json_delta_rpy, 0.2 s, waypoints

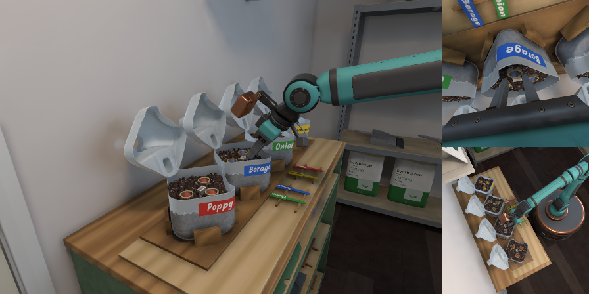R 627 257 139, 54 19 -82, -32 95 0, 29. Camera 124 787 436, 73 -59 -36, -64 -77 -2

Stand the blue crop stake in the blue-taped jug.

{"arm": {"position": {"x": -28.7, "y": -19.5, "z": 20.9}}}
